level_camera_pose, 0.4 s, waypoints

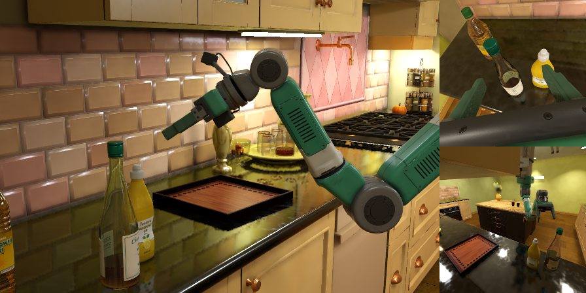R -88 170 1027, -82 56 13, 18 3 98, 87. Camera 491, 0 20 98, 100 0 0
R478542507418556513518503598087

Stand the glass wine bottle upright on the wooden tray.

R465547502416554499498500600087
